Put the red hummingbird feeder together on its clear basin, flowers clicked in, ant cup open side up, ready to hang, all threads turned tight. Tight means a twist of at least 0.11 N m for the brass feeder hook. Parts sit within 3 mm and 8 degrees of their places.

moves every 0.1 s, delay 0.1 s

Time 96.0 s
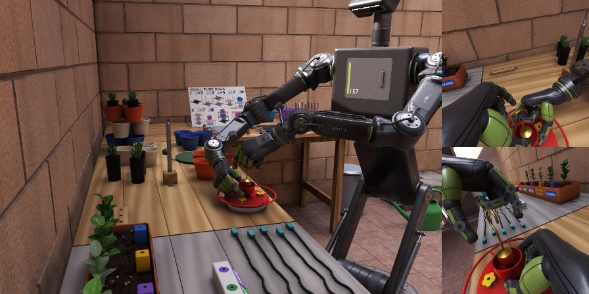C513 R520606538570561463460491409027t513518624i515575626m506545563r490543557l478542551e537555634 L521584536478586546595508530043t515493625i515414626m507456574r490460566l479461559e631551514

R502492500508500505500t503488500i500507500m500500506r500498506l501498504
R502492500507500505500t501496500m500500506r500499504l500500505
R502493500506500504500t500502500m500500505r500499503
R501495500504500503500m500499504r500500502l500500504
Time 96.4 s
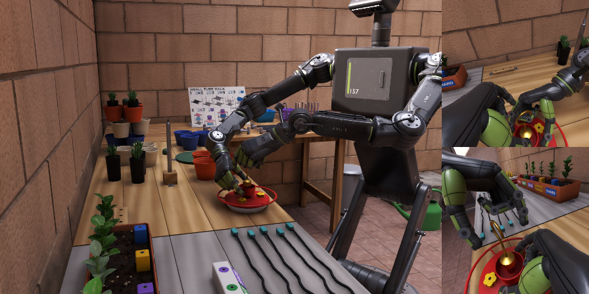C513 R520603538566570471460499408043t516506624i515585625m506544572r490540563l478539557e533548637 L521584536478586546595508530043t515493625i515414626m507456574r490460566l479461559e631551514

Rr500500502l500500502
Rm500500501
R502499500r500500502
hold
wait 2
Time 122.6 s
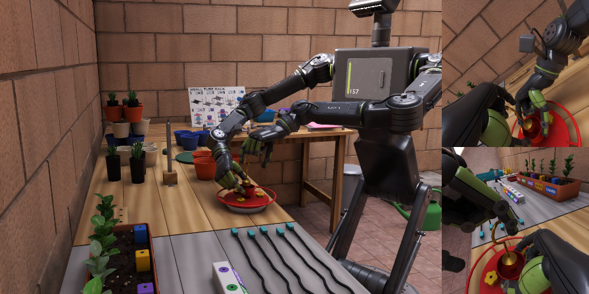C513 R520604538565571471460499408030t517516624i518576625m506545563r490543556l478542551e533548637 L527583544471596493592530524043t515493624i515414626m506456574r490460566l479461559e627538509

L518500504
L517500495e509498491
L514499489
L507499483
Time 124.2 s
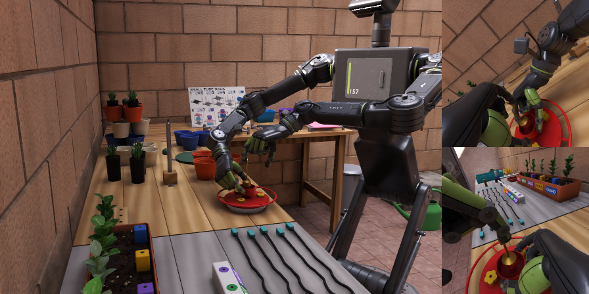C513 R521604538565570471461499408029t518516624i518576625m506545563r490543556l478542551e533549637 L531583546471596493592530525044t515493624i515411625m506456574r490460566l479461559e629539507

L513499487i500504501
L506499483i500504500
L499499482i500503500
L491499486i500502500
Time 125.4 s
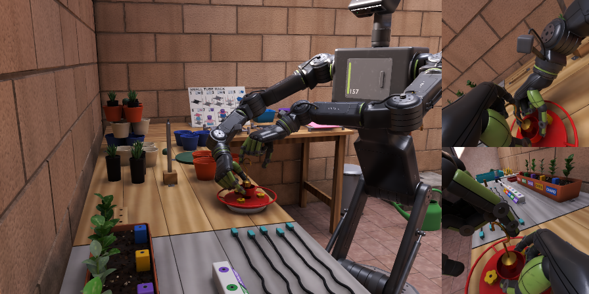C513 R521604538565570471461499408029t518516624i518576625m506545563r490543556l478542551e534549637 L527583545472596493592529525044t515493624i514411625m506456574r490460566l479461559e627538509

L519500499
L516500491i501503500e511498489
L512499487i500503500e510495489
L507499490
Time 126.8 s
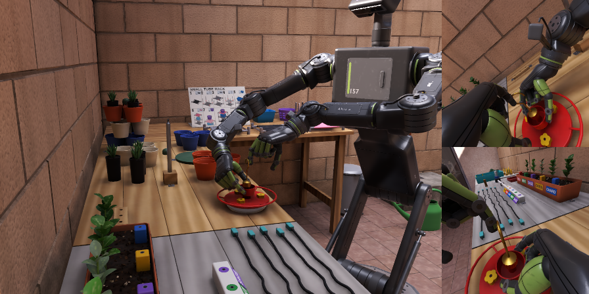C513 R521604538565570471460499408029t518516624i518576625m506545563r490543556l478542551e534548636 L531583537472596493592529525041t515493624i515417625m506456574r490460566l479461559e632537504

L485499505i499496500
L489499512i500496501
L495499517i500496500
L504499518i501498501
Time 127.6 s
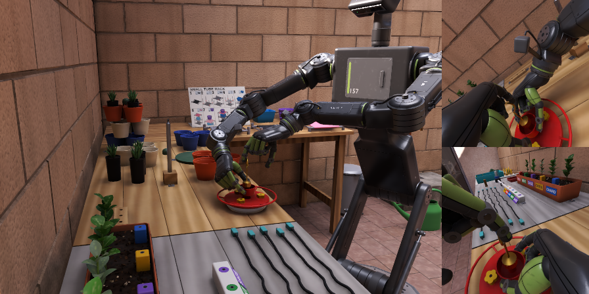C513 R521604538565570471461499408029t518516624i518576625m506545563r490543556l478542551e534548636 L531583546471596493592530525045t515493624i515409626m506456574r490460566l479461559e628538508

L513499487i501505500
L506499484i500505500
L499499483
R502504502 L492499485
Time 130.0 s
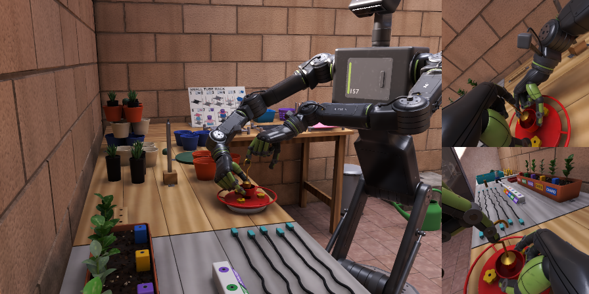C513 R520605538565570471461498408029t521516624i519576625m506545563r490543556l478542551e534549636 L532584545471596493592530524044t515493624i515412625m506456574r490460566l479461559e630539506

R501508504t497540487 L502500497i499509500
R501509504 L502501495
L503501493i499509500
R501510505 L503502492
R502510506 L503502491
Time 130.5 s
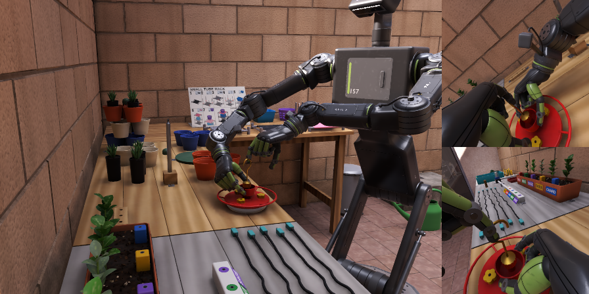C513 R520605538565570471461498408029t521516624i519576625m506545563r490543556l478542551e534549636 L533584544471596493592530524043t515493624i515413625m506456574r490460566l479461559e631539506

R502509507 L503503490
R502509507 L503503490
hold
Rt496537488i502460486 Li497505500
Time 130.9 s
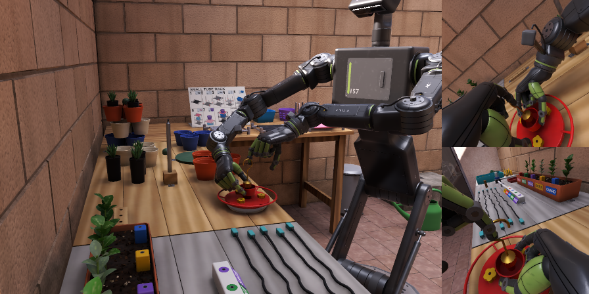C513 R521605538565570470460498408028t521518624i519577625m506545563r490543556l478542551e534550637 L533584543471595493593530523042t515493624i517416625m506456574r490460566l479461559e632539505

hold
Li496504500
hold
Rt494537488i507459485 Li496503499
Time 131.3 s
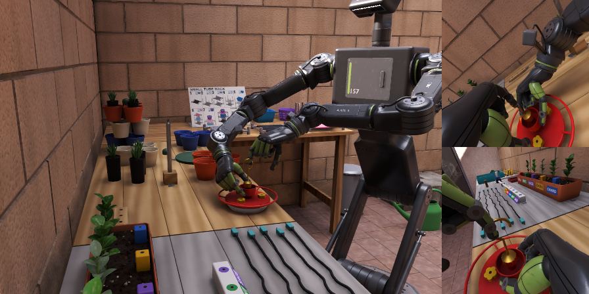C513 R521605538565570471461498408028t521518624i513577625m506545563r490543556l478542551e534550636 L533584543471595493593530523041t515493624i516416626m506456574r490460566l479461559e632539505

R497509505 L501502491i496503499
R496510505 L501502489i496502499
R498509506 L501501489
R500508507t494536488 L500502488i496501500
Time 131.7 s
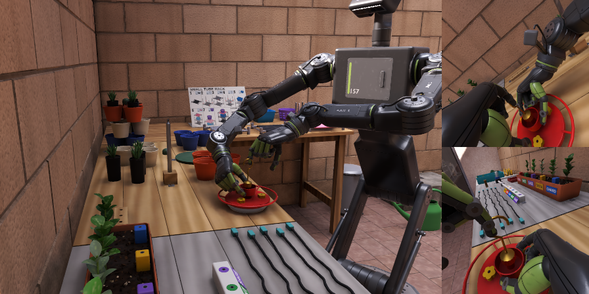C513 R521606538565570471461498408027t520519624i518577625m506545563r490543556l478542551e534550636 L533584542471595493593530523042t515493624i515416625m506456574r490460566l479461559e632539505

L500502488e500496498
R501508508 L500502488
Rt494533489i503458486 Li496500500
hold
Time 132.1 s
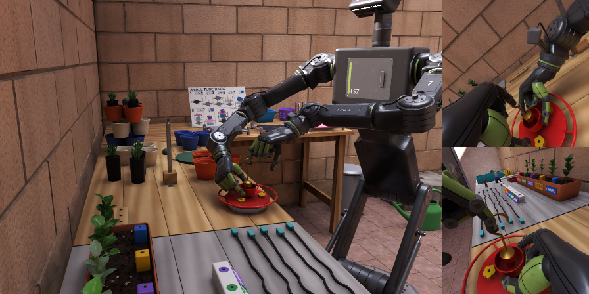C513 R521606539565570470460498408026t519522624i518579625m506545563r490543556l478542551e534550637 L532584541470595493593530522041t515493624i515416626m506456574r490460566l479461559e632538504

Rt500533488 Li496499499
Li496499499
hold
hold
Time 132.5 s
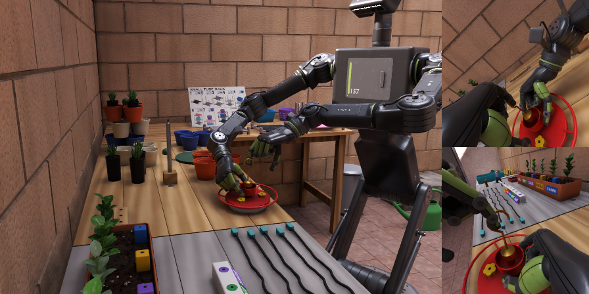C513 R521606539565570471461498408024t520524623i514581625m506545563r490543556l478542551e534550637 L532584540471595493593530523042t515493624i514415625m506456574r490460566l479461559e632538504

Li497499500
R499507504t496531489i507455485 L502499497
R499508500 L502498502
R500508498 L501498504i498500500
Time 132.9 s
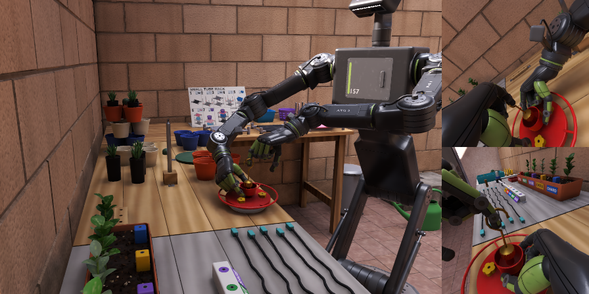C513 R521606539565570471461498408024t522524623i514580625m506545563r490543556l478542551e535550637 L533585540471596493593530523043t515493624i514413625m506456574r490460566l479461559e632538504

R501507498 L501498502
Rt496533487i504457485 L501498497
R502504502 L502498493i500501499
R503505504 L502498490
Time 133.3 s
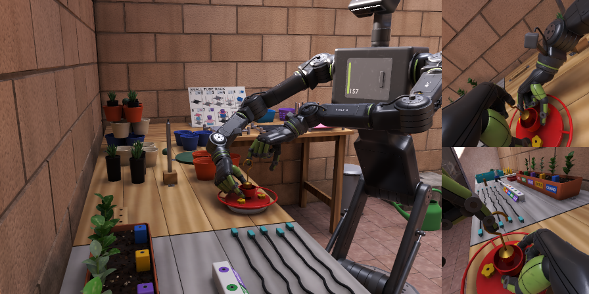C513 R521607538565570471461499408025t519522624i517579625m506545563r490543556l478542551e535551635 L532585542472596493593529524043t515493624i513413626m506456574r490460566l479461559e631538505

R501506505 L502499489
R501506506 L501499488
R501507507 L501499487i498500500
L501500487
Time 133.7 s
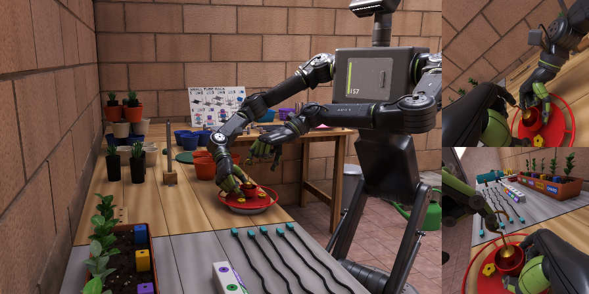C513 R522606538565570471461498408024t519524623i513580625m506545563r490543556l478542551e535551636 L533584539471596493593529523043t515493624i516414625m506456574r490460566l479461559e633538503

Rt496531489
R500508507
Li496500500
hold
R499509506t495529489 L501501495
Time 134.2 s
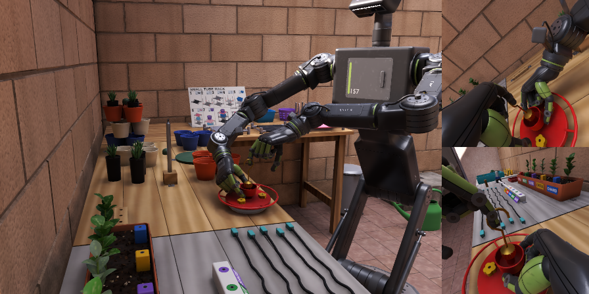C513 R522606538565570471461498408023t519525623i513582625m506545563r490543556l478542551e535551636 L533584538471595493593530523043t515493624i516414625m506456574r490460566l479461559e633538503

R499509503 L501500501i496500500
R498510502t494529490i507454485 L502499503
R499510502 L501499500i496501499
Rt495532488i506456485 L501499495
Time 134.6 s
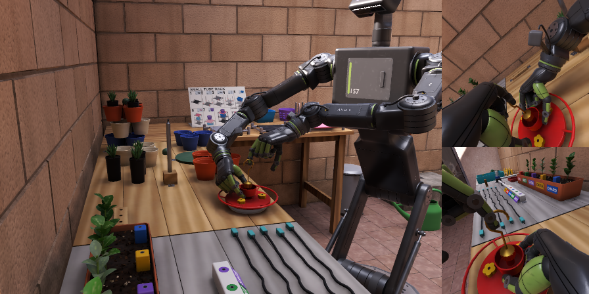C513 R521607538565570471461498408024t518523623i515580625m506545563r490543556l478542551e535551635 L533584541471596493593529523043t515493624i515413626m506456574r490460566l479461559e632538504

R502507504 L502498491
Rt500532489i502459486 L503498489
R503508506 L502498487
R502508507 L502499486
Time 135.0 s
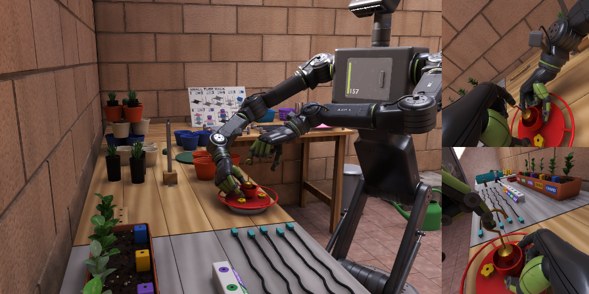C513 R521607537565570470460498408023t515524623i517579625m506545563r490543556l478542551e535551635 L533584540472596493593529523043t515493624i514414625m506456574r490460566l479461559e633538503

R502509508 L502500485
R502509508 L502500486i497501500
Rt500529488
Li497500500
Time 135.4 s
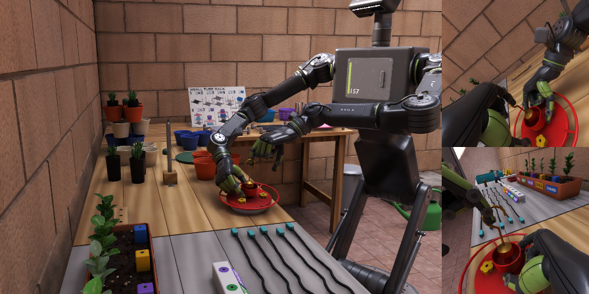C513 R521607538565570470460498408020t519527623i517580625m506545563r490543556l478542551e535551635 L534583537471595493593530522042t515493624i515414625m506456574r490460566l479461559e635538502

hold
L501502492
Rt495524490 L501502493t500497500i498503500
L500502497t500488500i499512500
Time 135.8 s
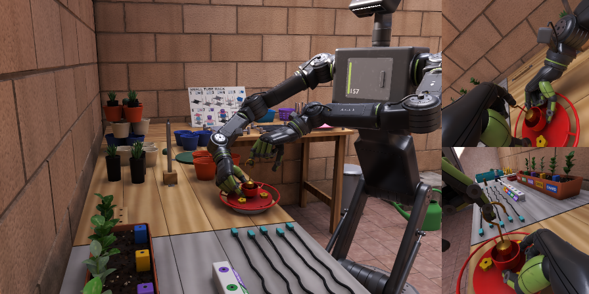C513 R521607538565570471460498408015t523531622i516576625m506545563r490543556l478542550e535551636 L534583537471595493593530523042t515493624i515415626m506456574r490460566l479461559e635538502

R501507505 L499502502i500511500e494498504
R501508505 L498501506t500489500i500511500
L498501508t500491500i499497499
R503507503 L498501509t500491500
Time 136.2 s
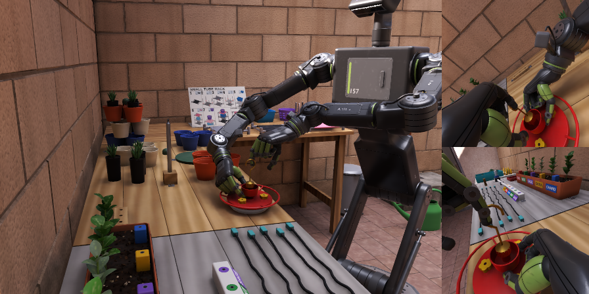C513 R521609539565570470460498408015t519529622i517574625m506545563r490543556l478542551e535551636 L532584540471596493593530524024t515480624i516425626m506456574r490460566l479461559e632538504

L498499509t501497499i500509498r500500499
R503505502i503465487 L498491506501496500500t502487496i502524495m500500497r500500497l500500498
L498482504503493499500t503475491i505538489l500500497
R503506502 L496477501505489498500t503468487i505535486m500500497r500500497l501500497
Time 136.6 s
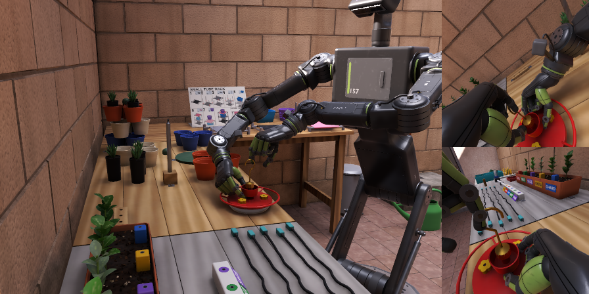C513 R521609538565570470460498408016t517527622i516572624m506545563r490543556l478542551e536552636 L531582542472596493592529528008t516470622i517437623m506456573r490460565l479461558e630538506

Ri505468488 L494478499506485498500t498509503i497489504m500500502r500500502l500500502
L494485496506484498500t499511504i496486506m500500501r500500501l500500501
L494492494506484498500t499513505i497483506m500500502r500500502l500500502e488496511
L494496493506484498500m500500502r500500501l500500501e488496512
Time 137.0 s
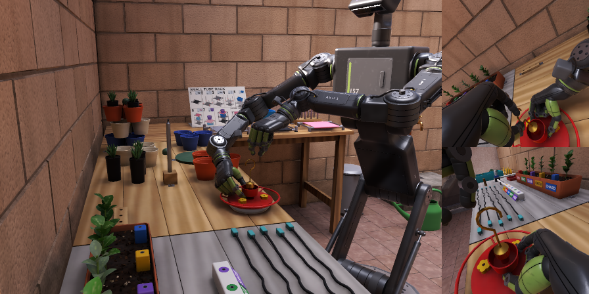C513 R521609539565570471460499408016t520527622i520570624m506545563r490543556l478542550e535552635 L528574541477597496583522552009t515470623i516437625m506456573r490460565l479461558e624535511

R504504502 L495496494506484498500t500503501e487493512
R504504502 L495496493506484498500i499499500m500500501e487487510
L494496493506484498500e486484511
L494496493506483498500e487484512
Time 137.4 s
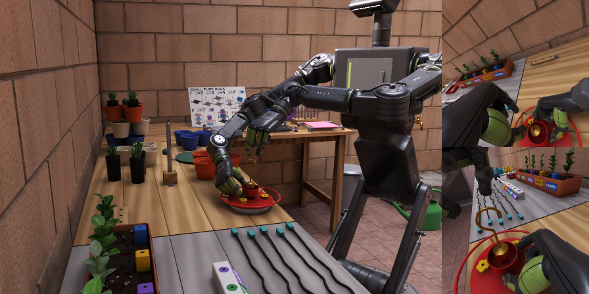C513 R521609539565571472460499408016t520527622i520570624m506545563r490543556l478542550e535551635 L526573539480598499570514570013t515473624i515433626m506456575r490460566l478461559e620532514

L494496493506483498500e488490514
L496498495506484498500e489495515
Rt499528490i500469489 L499500498506485498500e489493514
L501501499505487499500e492492510
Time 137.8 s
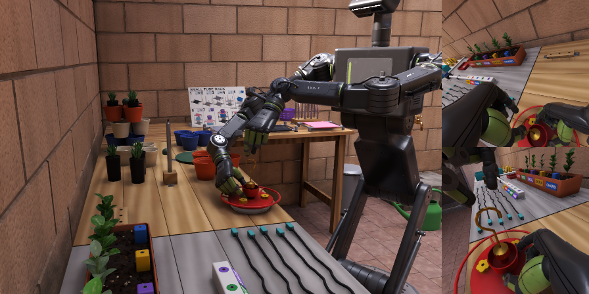C513 R521609539565571472460500408016t521527623i522570625m506545563r490543556l479542550e535551635 L524573537483598505549504587013t515473624i515433625m506456574r490460566l478461559e613526521

L501501499504489499500
hold
L501500499501498500500
Rt496531489i490471488
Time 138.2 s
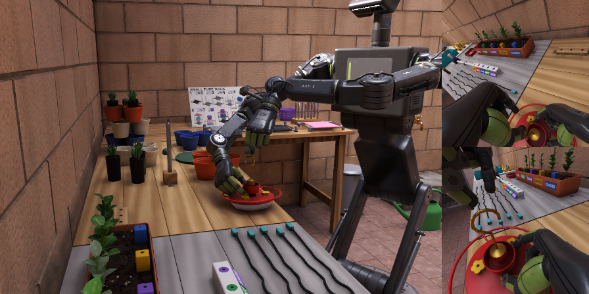C513 R520609539564572473460501408017t524524623i530567625m506545563r490543556l479542550e535551635 L524573537484598507539500592013t515473624i515433625m506456574r490460566l478461559e612525523

hold
Rt497531489i490471487
Rt498532489
hold
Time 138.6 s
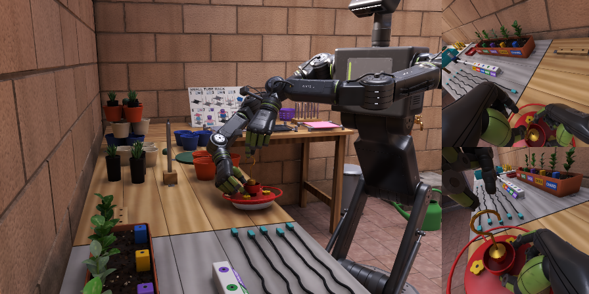C513 R521609539565571473461501408017t522525623i525569625m506545563r490543556l479542550e535551635 L524573536484598507539500592013t515473624i515433625m506456574r490460566l478461559e612525523

Ri499471489
hold
Rt506531488i503474490
hold
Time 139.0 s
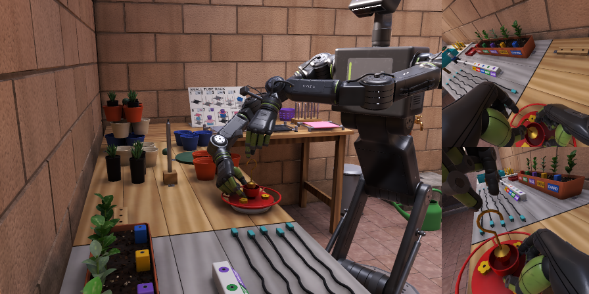C513 R522609538565570471461498408017t517524623i515568624m506545563r490543556l478542551e536552635 L524573537484598507539500592013t515473624i515433625m506456574r490460566l478461559e612525523

L500499499
L502500500
L505504501
L506508501
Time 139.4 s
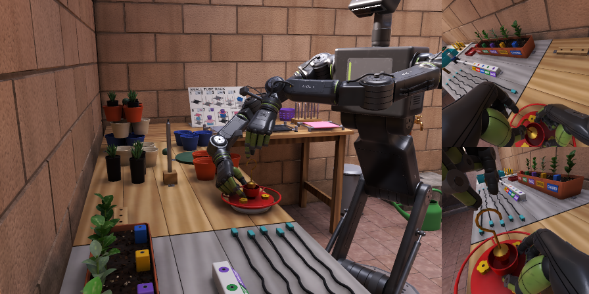C513 R522609538565570471461498408017t519525623i517568624m506545563r490543556l478542551e536552635 L524574537484598507539500592013t515473624i515433625m506456574r490460566l478461559e612526523

L504510501500501500500
L503511501500502500500
L502512500500503500500
L501509499
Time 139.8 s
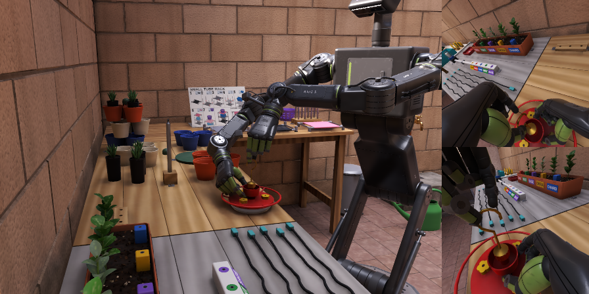C513 R522609538565570471461498408017t519525623i517568624m506545563r490543556l478542551e536552635 L525578537484598507541500591013t515473624i515433625m506456574r490460566l478461559e613528522

L501504499
Le498497501
hold
hold
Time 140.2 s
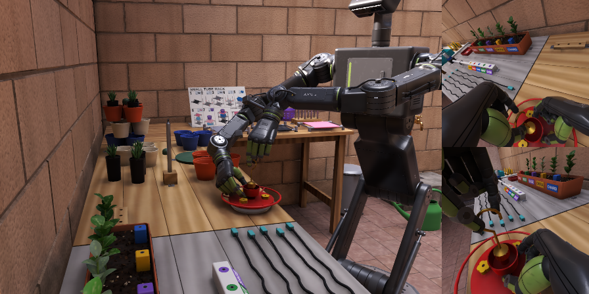C513 R522609538565570471461498408017t519525623i517568624m506545563r490543556l478542551e536552635 L525580537484598507542500591013t515473624i515433625m506456574r490460566l478461559e613529522

hold
hold
L501499500
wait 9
L501499500500502500500t500499500i500501500
L501499500500508500500t500496499i500504499
L500499500500515500500t501485496i502514496m500500498r500499498l501500499
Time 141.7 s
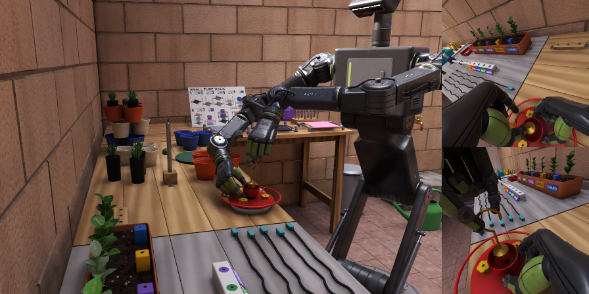C513 R521609538565570470461498408017t519525623i517568624m506545563r490543556l478542551e536552635 L525580537484598508543500590013t515473624i515433625m506456574r490460566l478461559e613529522

L500499499500518500500t500494499i501505499m500500499r500499500l501500500
L501499499500519500500t501485495i502514495m500500497r500500498l500500498
Rt505532487i503475491 L501498499500519500500t501481493i503517493m500500497r500500497l500500497
L501499499500519500500m500500497l501500497
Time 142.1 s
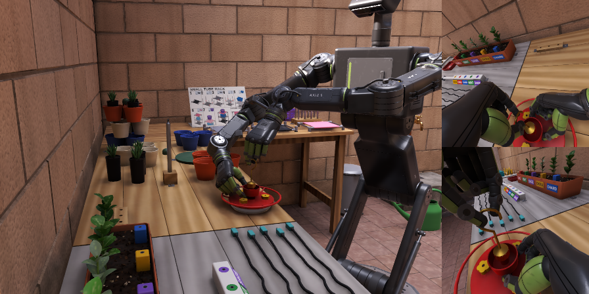C513 R521609538565570470461498408017t519525623i517568624m506545563r490543556l478542551e536552635 L525581537487598511564500577001t517465623i516442623m506456573r490459565l479461559e617529516

L500498499500519501500t499486495i502513495m500500497r500500497l501499497e508496488
L500497500500519501500t496491497i501508497m500500497r500500497
L499496500500519501500t495496499i501504499m500500497l500500498
L499497500500520501500t493499500i500501500m500500497r500499497l500500498
